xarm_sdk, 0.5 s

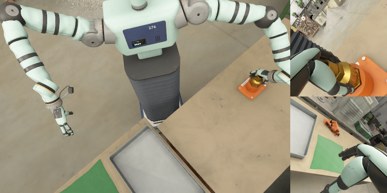R 377 -412 341, 0 0 -100, 100 0 0, 81, tips 13 -10 103, 18 89 104, 3 90 105. L 238 568 95, 0 0 -100, 88 48 0, 50, tips 14 -7 105, 18 -70 105, 3 -71 105. Base. Camera 692 11 1112, -43 -8 -90, 15 98 -16
right.set_servo_cartesian([377.4, -412.3, 341.2, 180.0, 0.1, 90.0])
right.set_gripper_position(850)
right.move_thumb(12.6, -10.3, 103.3)
right.move_index(17.8, 89.0, 104.3)
right.move_middle(3.4, 89.6, 105.3)
left.set_servo_cartesian([237.6, 567.6, 95.1, 180.0, -0.1, 118.7])
left.set_gripper_position(533)
left.move_thumb(14.2, -7.2, 104.6)
left.move_index(18.2, -69.7, 105.3)
left.move_middle(3.4, -70.9, 105.2)
base.move(0.0, 0.0, 0.0)

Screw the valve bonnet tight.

right.set_servo_cartesian([377.3, -412.8, 341.0, 179.9, 0.0, 90.0])
left.set_servo_cartesian([237.5, 565.5, 94.7, 180.0, -0.2, 118.2])
left.set_gripper_position(566)
left.move_thumb(14.2, -5.7, 104.6)
left.move_index(18.3, -71.6, 105.4)
left.move_middle(3.4, -72.7, 105.5)
